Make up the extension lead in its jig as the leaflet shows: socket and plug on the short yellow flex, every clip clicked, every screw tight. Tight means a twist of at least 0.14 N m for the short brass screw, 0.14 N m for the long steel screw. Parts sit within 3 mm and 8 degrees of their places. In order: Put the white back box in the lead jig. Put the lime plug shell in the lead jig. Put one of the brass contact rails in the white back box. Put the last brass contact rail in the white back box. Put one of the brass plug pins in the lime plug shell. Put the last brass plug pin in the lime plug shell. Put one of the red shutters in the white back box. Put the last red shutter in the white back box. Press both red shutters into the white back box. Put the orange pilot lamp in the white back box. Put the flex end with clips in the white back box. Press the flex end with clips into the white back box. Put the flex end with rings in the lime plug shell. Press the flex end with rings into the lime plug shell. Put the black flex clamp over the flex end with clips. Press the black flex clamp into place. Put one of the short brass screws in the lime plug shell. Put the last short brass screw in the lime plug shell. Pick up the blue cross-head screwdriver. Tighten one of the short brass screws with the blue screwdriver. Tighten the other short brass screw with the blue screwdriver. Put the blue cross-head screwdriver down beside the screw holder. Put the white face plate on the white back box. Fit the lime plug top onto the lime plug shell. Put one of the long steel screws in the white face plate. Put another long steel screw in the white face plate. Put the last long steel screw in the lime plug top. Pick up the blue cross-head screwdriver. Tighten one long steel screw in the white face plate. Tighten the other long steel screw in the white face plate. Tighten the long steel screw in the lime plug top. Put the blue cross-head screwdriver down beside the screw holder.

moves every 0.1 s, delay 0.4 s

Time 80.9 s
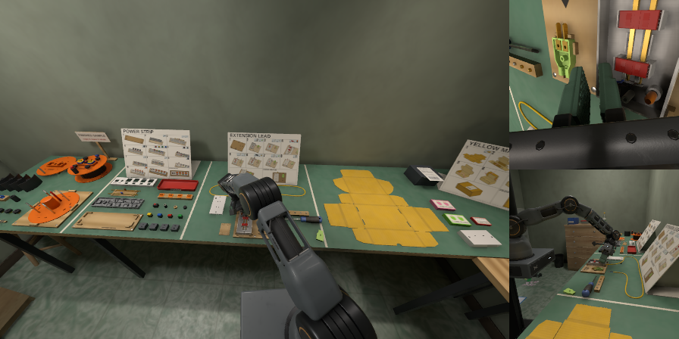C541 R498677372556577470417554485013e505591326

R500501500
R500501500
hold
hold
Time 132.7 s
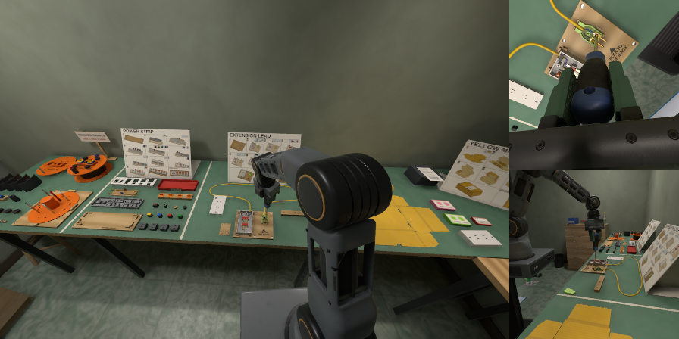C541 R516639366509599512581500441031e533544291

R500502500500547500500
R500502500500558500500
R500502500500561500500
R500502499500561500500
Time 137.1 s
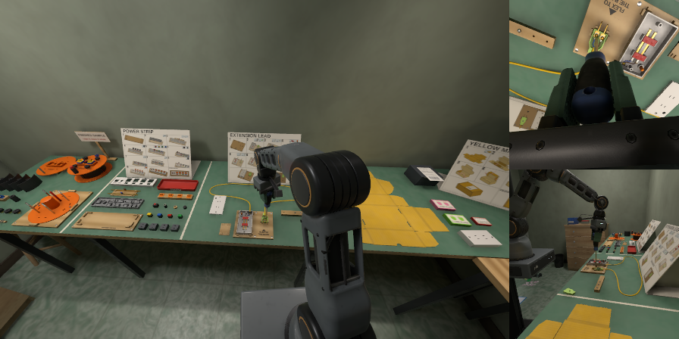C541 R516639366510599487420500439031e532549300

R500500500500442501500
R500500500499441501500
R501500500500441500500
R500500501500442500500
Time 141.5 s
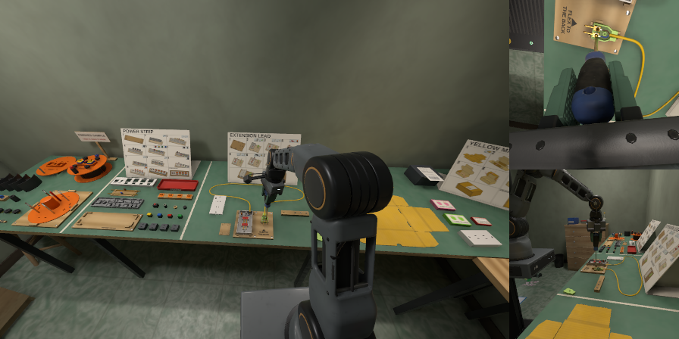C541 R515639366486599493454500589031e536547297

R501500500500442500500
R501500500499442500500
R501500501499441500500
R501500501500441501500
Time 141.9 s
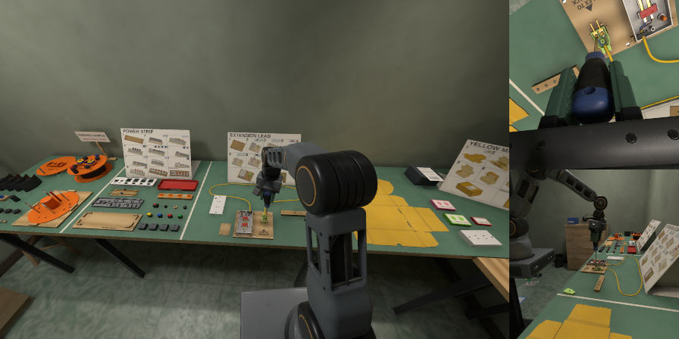C541 R515639366499599485401500511031e533549301

R500500500500442501500
R500500500500442500500
R500499501500442500500
R500500500500441500500
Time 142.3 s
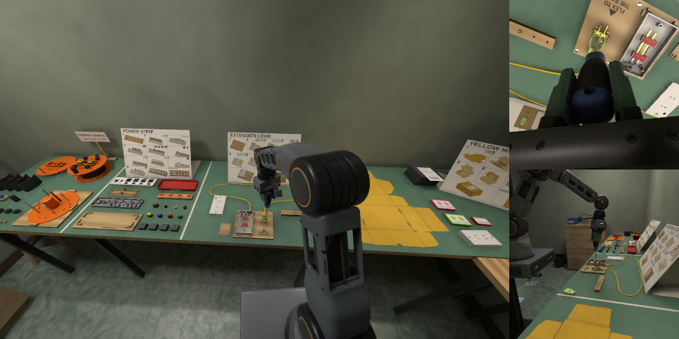C541 R516639366510599487421500439031e532549300

R500500500500441500500
R500500500500442501500
R501499501500442501500
R501499501500441500500
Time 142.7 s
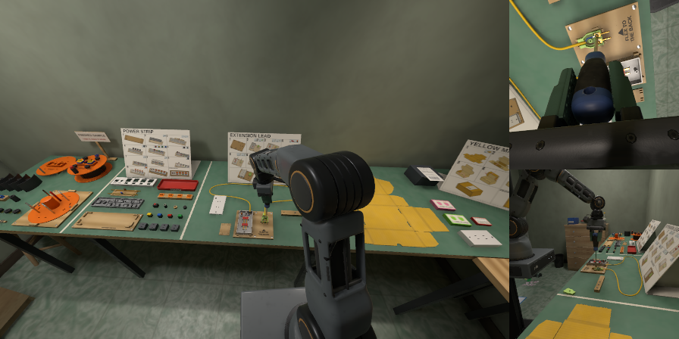C541 R516639366516599501506500400031e531546295

R499500500500445500500
R499504500500466500500
R500506500500491500500
R501505500499522500500
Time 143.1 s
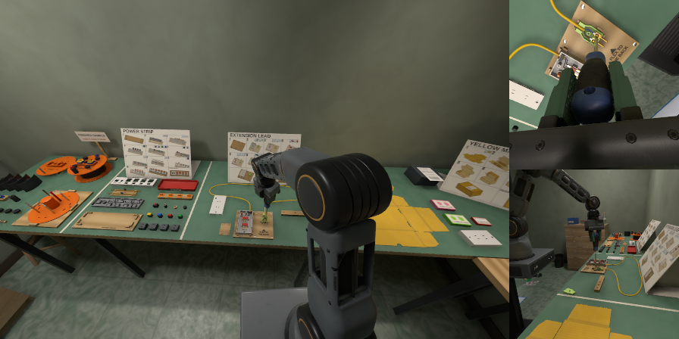C541 R516639366510599512574500432031e533545292

R501504499500547500500
R500503500500559500500
R500502500500561500500
R500502500500561500500
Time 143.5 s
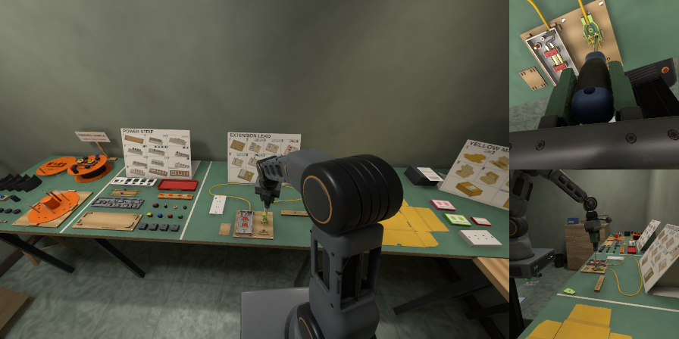C541 R515640366504599516596500473031e534544291

R500502499500561500500
R500502499501561500500
R499502500500561500500
R499502500500561500500
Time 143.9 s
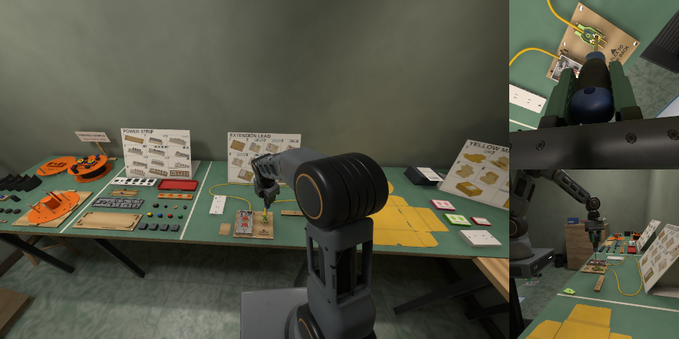C541 R516640366514599507544500410031e531546295

R499502500501561500500
R499502500501561500500
R499502501501561500500
R499502501501561500500
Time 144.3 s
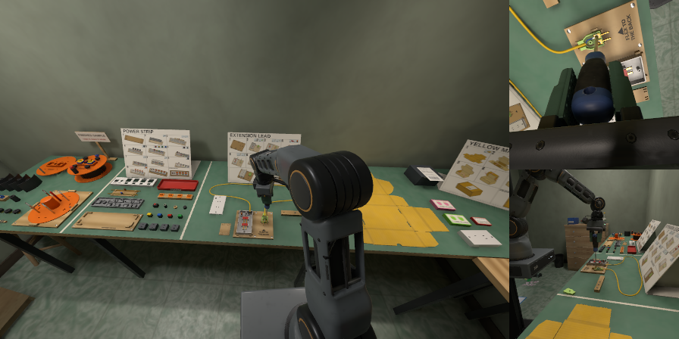C541 R516641366515599493457499410031e531549300

R499502501501561500500
R499502501501561500500
R500502501501562500500
R500502501501561499500
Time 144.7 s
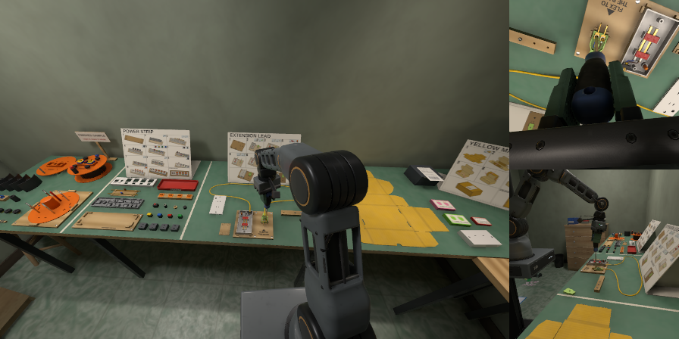C541 R515641366504599484403500477031e533550302

R500502501500561499500
R500502501500561499500
R500502501500561499500
R500503501500561499500
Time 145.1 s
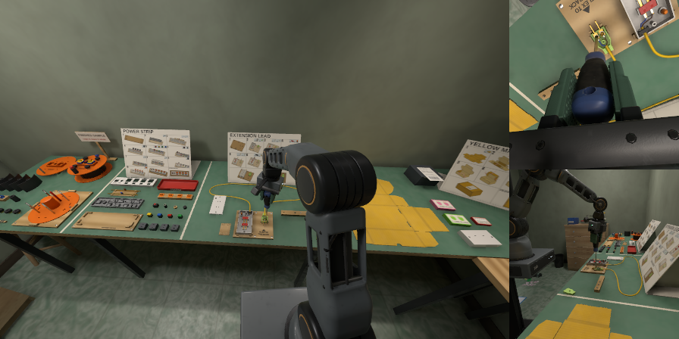C541 R515641366490599487421500562031e535548300

R500503501500557499500
R500502500500536499500
R500502500500514500500
hold
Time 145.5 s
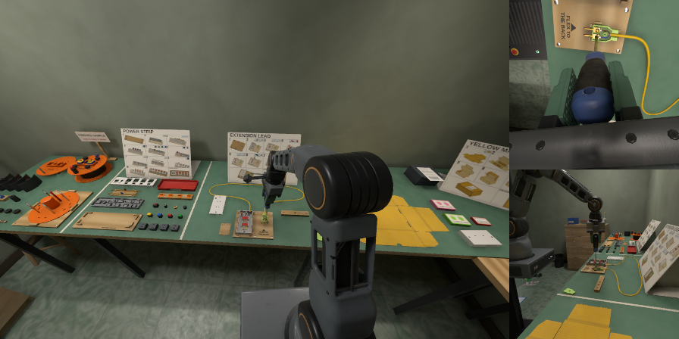C541 R515641366484599498487500599031e536546296

hold
R500499500500495500500
R500496500500486500500
R500495500500468500500
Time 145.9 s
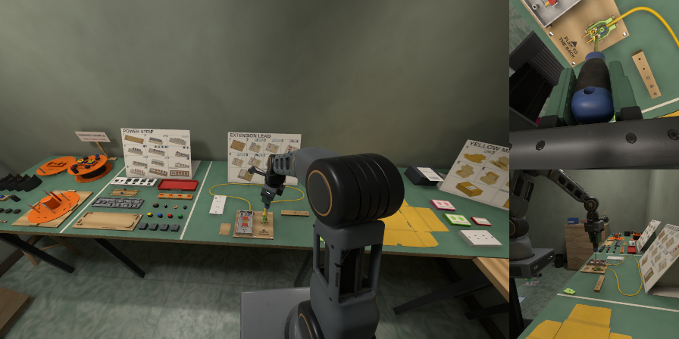C541 R515641366485599507540500592031e537545293

R500497499500451500500
R500499500500443500500
R499500500500441500500
R499500499500441500500
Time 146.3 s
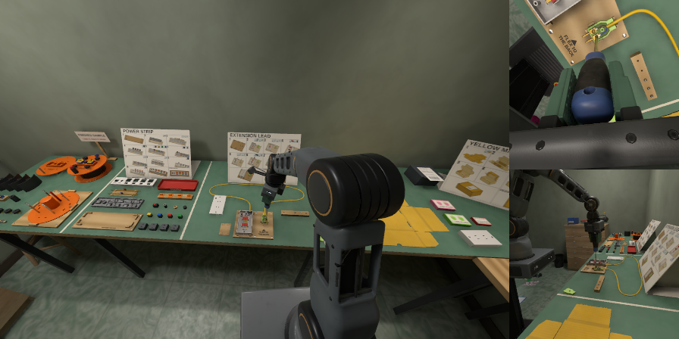C541 R515640366484599505532500595031e537545293

R500500499500441500500
R501499499500442500500
R501500500500442500500
R501500500500441500500
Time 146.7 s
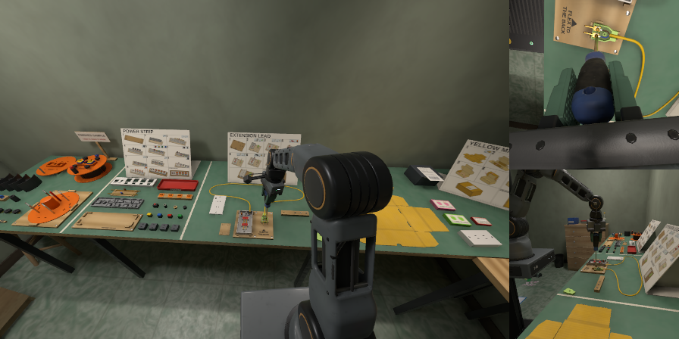C541 R515639366487599491445500584031e535548298

R501500500499441500500
R501500500499442500500
R501500501500442501500
R501500501500442501500
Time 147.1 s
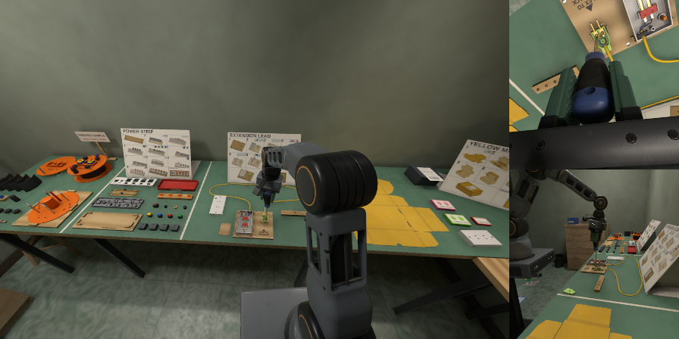C541 R515639366497599485403500522031e534549301

R501500500500441500500
R500500500500441500500
R500499500500442500500
R500500500500442500500
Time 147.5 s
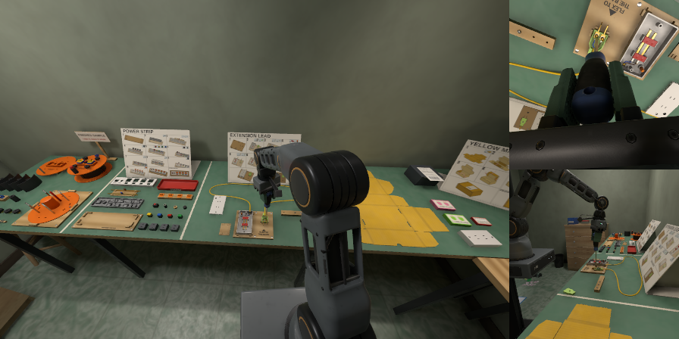C541 R516639366511599488427500431031e531549300

R500500501500441501500
R500500501500441501500
R500499501500442500500
R500499500500442500500
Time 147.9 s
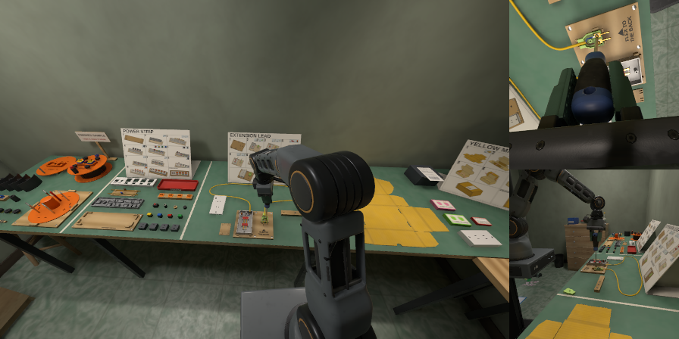C541 R516639366516599501506500400031e531546295

R500500500500445500500
R500504500500465500500
R500506500500491500500
R500505500499523500500
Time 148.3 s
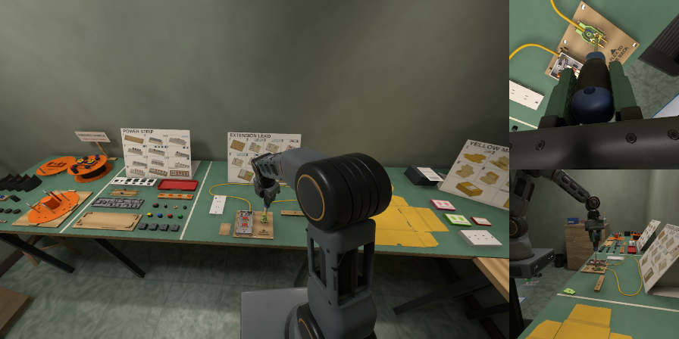C541 R516639366510599513581500441031e533544291

R500504500500547500500
R500503500500559500500
R500502499500561500500
R500502500500561500500
